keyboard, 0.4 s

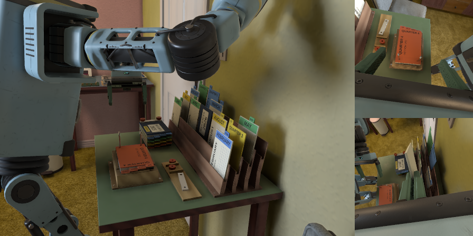R 133 14 909, -27 69 67, 93 2 36, 3. L -173 245 935, 15 67 -73, -98 0 -20, 110. Base. Camera 470, 1 31 95, 100 -2 0

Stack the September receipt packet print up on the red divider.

R> a55 f22 s55 i10 e2 j12 x3
